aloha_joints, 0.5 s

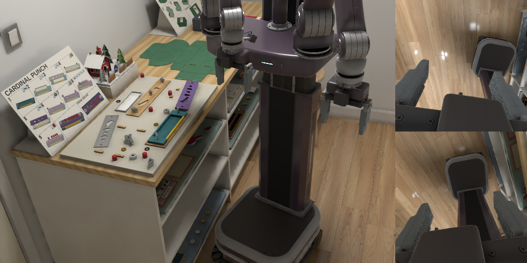R joints -44 13 19 119 0 29 44, 286 27 311, 0 0 -100, 0 -100 0, 94. L joints 38 26 5 108 0 41 -38, 364 426 339, 0 0 -100, 0 -100 0, 94. Torso joints 860. Base. Camera 1393 782 1048, -63 -53 -56, -60 80 -7
[0.660, 0.451, 0.081, 1.892, 0.000, 0.719, -0.660, 1.00, -0.761, 0.223, 0.331, 2.079, 0.000, 0.510, 0.761, 1.00, 0.860, 0.000, 0.000, 0.000]

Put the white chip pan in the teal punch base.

[0.659, 0.450, 0.081, 1.892, 0.000, 0.719, -0.658, 1.00, -0.587, 0.126, 0.422, 2.255, 0.009, 0.339, 0.543, 0.97, 0.860, 0.000, 0.000, 0.000]
